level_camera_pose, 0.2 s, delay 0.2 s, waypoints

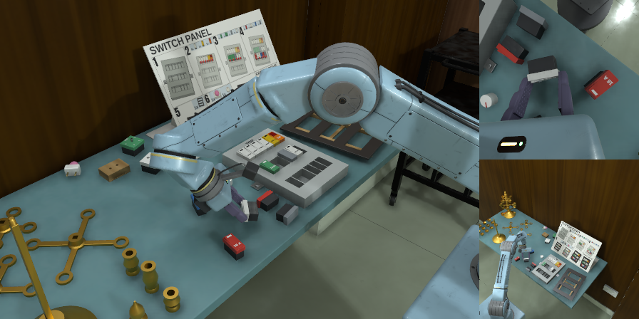R 1 610 689, 62 79 4, 7 -1 -100, 43. Camera 1475, 0 57 82, 100 0 0
R500652422562579504507499400043

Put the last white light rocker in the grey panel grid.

R505647430544589507518499402033
